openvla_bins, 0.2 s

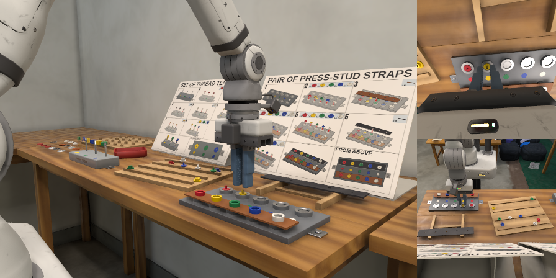R 68 81 650, 1 99 13, 68 9 -73, 14. Camera 212, -2 -99 -13

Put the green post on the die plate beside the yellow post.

123 108 143 128 128 128 32
